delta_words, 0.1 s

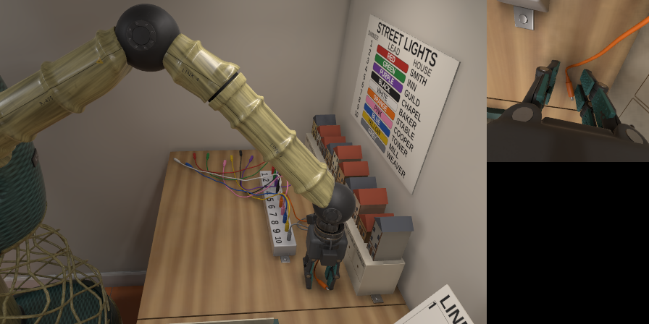R 193 698 549, 0 100 -1, 100 0 -4, 39. Base. Camera 718, 1 55 83, 100 -1 0

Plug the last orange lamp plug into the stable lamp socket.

R right 1 up 2 close 20 B500500500
